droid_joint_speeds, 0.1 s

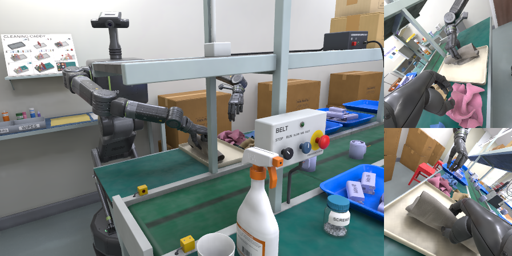R joints 79 -8 -96 50 120 -38 -51, 491 233 42, -4 23 -97, 4 97 23, 14, tips 16 33 123, 24 61 125, 6 61 125, -10 43 56, -22 42 51. L joints 118 92 -126 89 -47 55 109, 413 478 120, 9 -11 -99, -64 76 -14, 18, tips 15 -30 124, 24 -63 125, 7 -64 125, -10 -40 66, -21 -39 59. Torso joints 246. Base. Camera 1483 -398 461, -83 48 -27, 51 86 -5

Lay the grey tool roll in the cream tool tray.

[0.06, -0.12, 0.01, -0.10, -0.45, -0.28, 0.36, 1.00, 0.000, 0.000, 0.000, 0.000, 0.000, 0.000, 0.000, 0.000, 0.000, 0.000, 0.000, 0.000, 0.000, 0.000, 0.000, 0.01, 0.01, 0.01, 0.01, -0.01, 0.01, 0.02, 0.81, 0.000, 0.000, 0.000, 0.000, 0.000, 0.000, 0.000, 0.000, 0.000, 0.000, 0.000, 0.000, 0.000, 0.000, 0.000, -0.004, 0.000, 0.000, 0.00]
